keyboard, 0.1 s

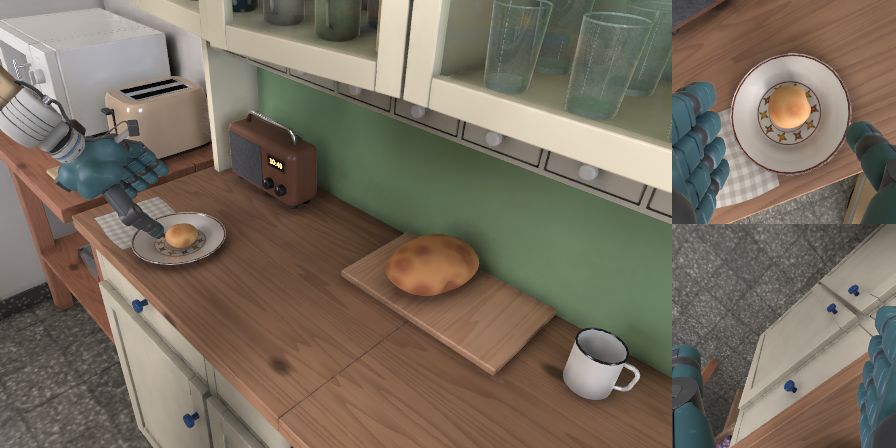R 78 569 142, 0 100 0, 0 0 100, 156, tips 0 -96 181, 43 93 184, 14 93 184, -14 93 184, -43 93 184. L -358 547 905, 47 79 39, 37 22 -90, 120, tips 0 74 180, 43 -72 184, 14 -72 184, -14 -72 184, -43 -72 184. Camera 676, 2 55 84, 100 -3 0

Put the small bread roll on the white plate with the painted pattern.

L> a3 r3 s2 z3
